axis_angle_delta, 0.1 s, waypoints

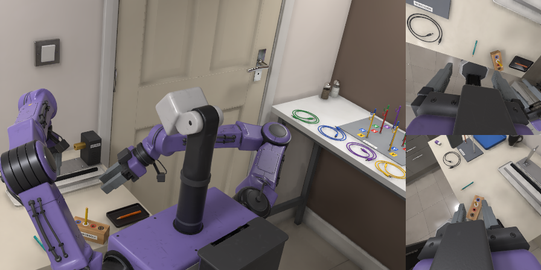R 442 -72 183, 37 64 -67, 86 -50 -1, 39. L 502 106 241, 0 0 -100, 0 -100 0, 94. Camera -627 780 1135, 57 -66 -49, -70 -70 13

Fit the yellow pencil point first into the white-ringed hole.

done
